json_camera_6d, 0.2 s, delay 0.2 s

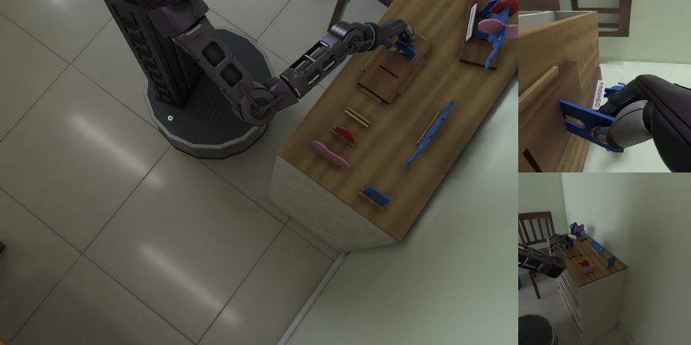R 366 -322 1173, 69 42 58, 52 -85 0, 2, tips 12 31 105, 18 46 105, 3 44 105, -10 43 102, -23 42 92. Base. Camera 1948, 1 -21 -98
{"arm": {"position": [0.366, -0.322, 1.173], "rotation": [-0.498, -0.304, 0.812, 0.522, -0.853, 0.000], "gripper": 0.002, "thumb": [0.012, 0.031, 0.105], "index": [0.018, 0.046, 0.105], "middle": [0.003, 0.044, 0.105], "ring": [-0.010, 0.043, 0.102], "little": [-0.023, 0.042, 0.092]}, "base": [0.000, 0.000, 0.000]}

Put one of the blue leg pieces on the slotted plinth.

{"arm": {"position": [0.372, -0.330, 1.174], "rotation": [-0.568, -0.221, 0.793, 0.529, -0.836, 0.146], "gripper": 0.000, "thumb": [0.013, 0.032, 0.104], "index": [0.018, 0.044, 0.105], "middle": [0.003, 0.044, 0.106], "ring": [-0.010, 0.043, 0.102], "little": [-0.023, 0.042, 0.092]}, "base": [0.000, 0.000, 0.000]}
